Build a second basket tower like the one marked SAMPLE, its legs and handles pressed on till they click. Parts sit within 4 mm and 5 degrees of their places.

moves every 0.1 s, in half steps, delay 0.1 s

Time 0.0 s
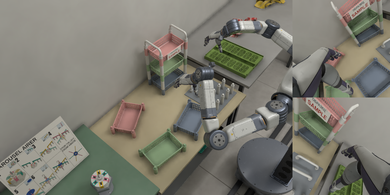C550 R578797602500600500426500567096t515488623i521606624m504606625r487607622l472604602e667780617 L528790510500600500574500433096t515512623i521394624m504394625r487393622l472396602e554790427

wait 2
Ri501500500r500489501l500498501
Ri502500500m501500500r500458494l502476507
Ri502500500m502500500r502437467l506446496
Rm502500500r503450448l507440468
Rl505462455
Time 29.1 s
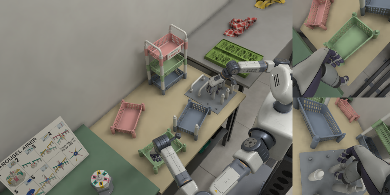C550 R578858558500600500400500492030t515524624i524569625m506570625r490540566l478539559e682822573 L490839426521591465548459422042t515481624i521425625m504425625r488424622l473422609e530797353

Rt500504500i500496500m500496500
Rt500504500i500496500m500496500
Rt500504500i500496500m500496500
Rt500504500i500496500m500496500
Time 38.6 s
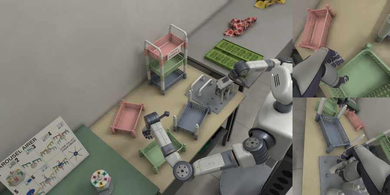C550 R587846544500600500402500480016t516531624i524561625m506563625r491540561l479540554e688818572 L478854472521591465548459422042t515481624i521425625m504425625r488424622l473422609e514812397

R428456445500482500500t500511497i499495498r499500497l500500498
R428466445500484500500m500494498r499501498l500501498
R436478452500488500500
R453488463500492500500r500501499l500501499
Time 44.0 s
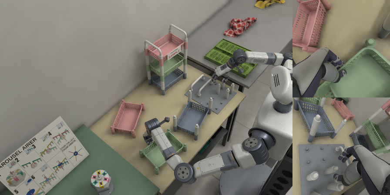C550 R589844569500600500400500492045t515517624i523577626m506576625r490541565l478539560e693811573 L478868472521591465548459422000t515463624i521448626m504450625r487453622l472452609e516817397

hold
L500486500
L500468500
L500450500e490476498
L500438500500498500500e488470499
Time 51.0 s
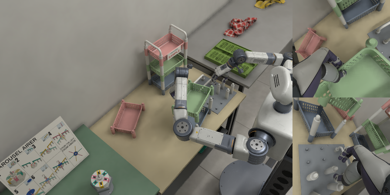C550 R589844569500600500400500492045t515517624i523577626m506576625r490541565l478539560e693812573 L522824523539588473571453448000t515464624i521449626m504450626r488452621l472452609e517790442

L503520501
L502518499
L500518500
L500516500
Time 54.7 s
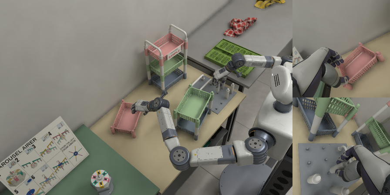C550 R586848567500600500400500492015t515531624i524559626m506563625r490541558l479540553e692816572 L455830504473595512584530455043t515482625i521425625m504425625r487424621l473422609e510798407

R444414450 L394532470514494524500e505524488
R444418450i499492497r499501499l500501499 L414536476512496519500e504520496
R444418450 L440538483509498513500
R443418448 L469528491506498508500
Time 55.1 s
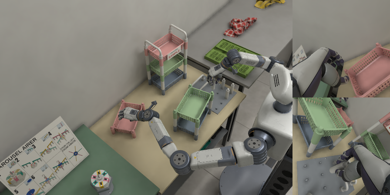C550 R575831557500600500400500492014t515531624i524559626m506563625r490542557l478542552e673820576 L435837499458589519580546461043t515482625i521425625m504425625r487424621l473422609e511803405

R443418448
R444418450
R444418450
R444418450
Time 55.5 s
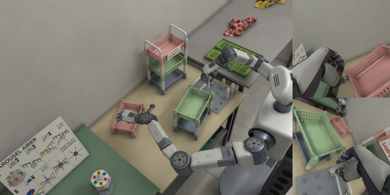C550 R563814547500600500400500492014t515531624i524559625m506563625r490542557l478542552e649817578 L432839498456587521579549463043t515482625i521425625m504425625r487424621l473422609e512805405

R443420448
R438426444e412430490
R434438439e419426485
R427458434e416448470
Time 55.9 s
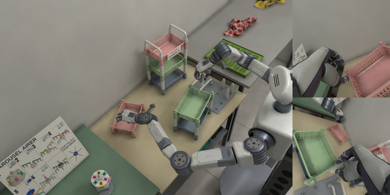C550 R551799536500600500400501491014t515531624i524559625m506563625r490542557l478542552e627806575 L432839498456587521579548463043t515482625i521425625m504425625r487424621l473422609e512805405

R421480428e414470458
R416500426e420482453
R419508427e428492449
R418512425499500503500e429492444
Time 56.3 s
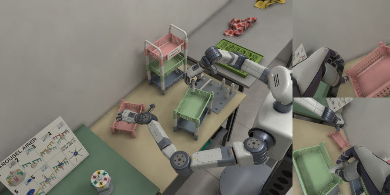C550 R537795523501600500400501491014t515531624i524559625m506563625r490542557l478542552e611797568 L432839498456587521579548463043t515482625i521425625m504425625r487424621l473422609e512805405

R418512425e438476448
R418512425e443466448
R420512428e445468445 L500502500
R431516438
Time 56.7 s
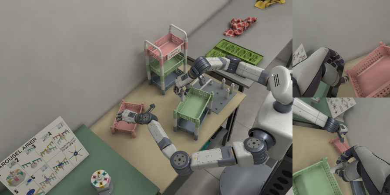C550 R519798506501600500400501491014t515531624i524559625m506563625r490542557l478542552e597793557 L432839498456587521579548463043t515482625i521425625m504425625r487424621l473422609e512805405

R447516453
R471510474
R489504492
hold
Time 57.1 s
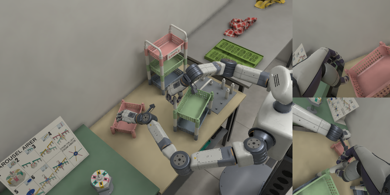C550 R509800498500600500400500491014t515531624i524559625m506563625r490542557l478542552e590791548 L432839498456587521579548463043t515482625i521425625m504425625r487424621l473422609e512805405

hold
hold
R499512498
R501522497
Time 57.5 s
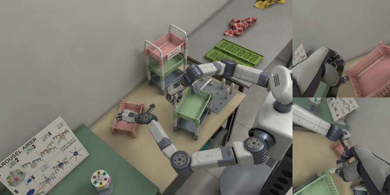C550 R509800498500600500400500492014t515531624i524559625m506563625r490542557l478542552e590791548 L432839498456587521579549463043t515482625i521425625m504425625r487424621l473422609e512805405

R502526499
R500524500
R500522500
R500520500
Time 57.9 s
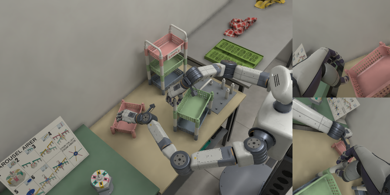C550 R509806498500600500400500492014t515531624i524559625m506563625r490542557l478542552e590794548 L432839498456587521579549463043t515482625i521425625m504425625r487424621l473422609e512805405

R500516500
R500514500
hold
hold
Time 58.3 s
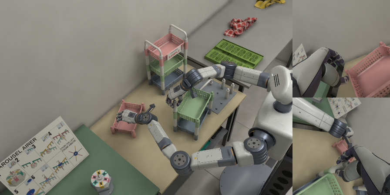C550 R509809498500600500400500492014t515531624i524559625m506563625r490542557l478542552e591796549 L432839498456587521579549463043t515482625i521425625m504425625r487424621l473422609e512805405

hold
R502510499t503519494i498490497m500490495r500501499
R502520499t504528489i497486495m499485493r500501500
R502526499t504532486i496484493m499483492
R500528500t504533486
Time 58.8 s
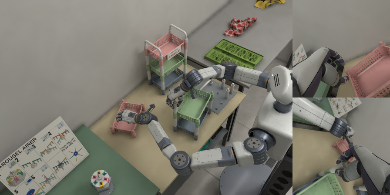C550 R510810498499600500400499491013t515531624i524558625m506562625r490543556l478542551e591797549 L432839498456587521579549463043t515482625i521425625m504425625r487424621l473422609e512805405

R499534503t504532486r500500499
R497538504t504532486i498484494m500485494
R497538504
R499536503
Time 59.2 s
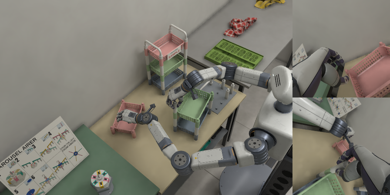C550 R510811497498600500400498491012t515533624i524558625m506562625r490543556l478542551e592798549 L433839498456587521579549463043t515482625i521425625m504425625r487424621l473422609e512805405

hold
hold
R498518501t501516494i497492497m499492497
R498504501t501500500i500501500m500499500
R498498501t500498500i500502500m500502500
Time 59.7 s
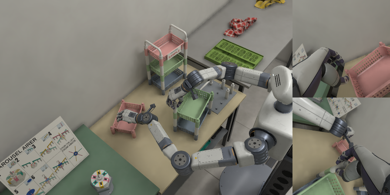C550 R510811498498600500400498492012t515533624i525557625m507563625r490543556l478542551e592798549 L433839498456587521579549463043t515482625i521425625m504425625r487424621l473422609e512805405

R498490501t500497500i501504500m501504500
R500464500t500491500i501514500m500510500r500499502l500499501
R501434502t500484500i499519500m500515500r500497503l500500503
R507408505t500488500i498514500m500509500r500498506l500499504e493438499
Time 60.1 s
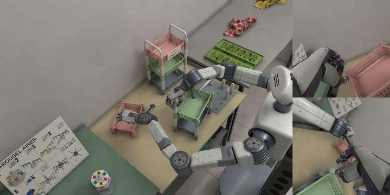C550 R509808498500600500400500492023t515528624i526564625m507568625r490542556l478542551e591796548 L432839498456587521579549463043t515482625i521425625m504425625r487424621l473422609e512805405

R520402513i498506500m500503500r500499504
R549432531t499499500r500500503l501497504
R576472549500498500500r500500502l501498503e550484564
R591510562r500500502l501499503e572502582
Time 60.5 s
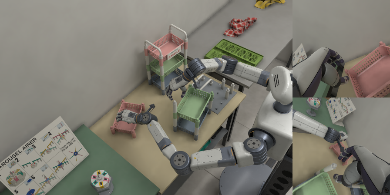C550 R514791500500600500400500491046t515516624i524577625m507577625r490540562l478540556e591786550 L432839498456587521579549463043t515482625i521425625m504425625r487424621l473422609e512805405

R595528564499498498500r500500502
R594540563499498498500r500500502
R593540561499496498500r500500502l500500501
R595540560
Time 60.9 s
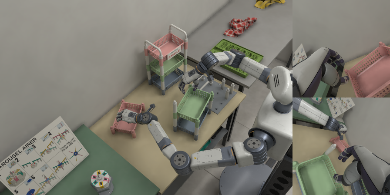C550 R532794513499600500400499490045t515516624i524577625m507577625r490540564l479539559e607790566 L432839498456587521579549463043t515482625i521425625m504425625r487424621l473422609e512805405

R595538560
R593538561502498499500
R593538561501496497500
R592538559
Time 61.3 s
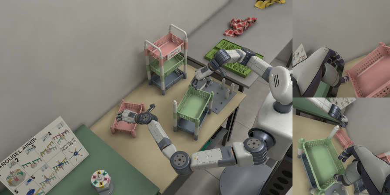C550 R551802525499600500401499489045t515517624i524577625m507577625r490540566l478539560e626798577 L432839498456587521579549463043t515482625i521425625m504425625r487424621l473422609e512805405

R592538559499496498500
R592542559
R589546558
R586556555500498500500
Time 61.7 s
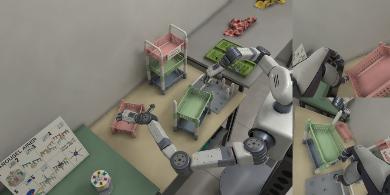C550 R570810537500600500401500486045t515517624i524577625m507577625r490540566l478539560e652803582 L432839498456587521579549463043t515482625i521425625m504425625r487424621l473422609e512805405

R580564552
R573574548499498498500
R570580546499498498500
R569584544
